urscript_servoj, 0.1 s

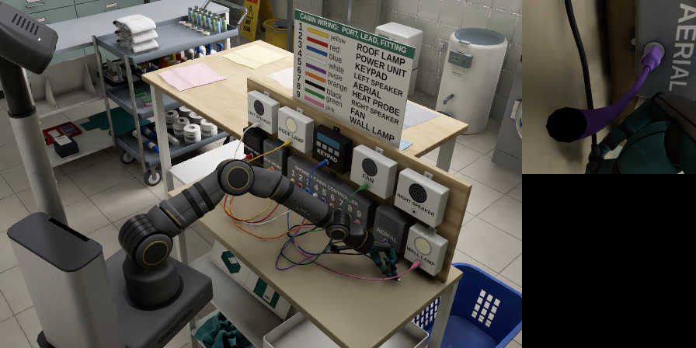R joints 19 63 -34 73 45 1 -65, 502 -465 26, -21 -64 -74, 95 -31 0, 1, tips 13 30 105, 14 49 107, 5 37 55. Torso joints 574. Base. Camera -546 -762 1054, 68 48 -56, 57 -82 -1
servoj([0.3358, 1.0911, -0.5901, 1.2819, 0.7839, 0.0240, -1.1261])
rq_move(252)
set_thumb([0.013, 0.030, 0.105])
set_index([0.014, 0.049, 0.107])
set_middle([0.005, 0.037, 0.055])
set_torso([0.574])
set_base([0.000, 0.000, 0.0000])

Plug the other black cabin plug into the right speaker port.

servoj([0.2908, 1.0274, -0.6528, 1.3044, 0.7488, 0.0864, -1.1523])
rq_move(255)
set_thumb([0.014, 0.039, 0.102])
set_index([0.015, 0.039, 0.104])
set_base([0.000, 0.000, 0.0002])
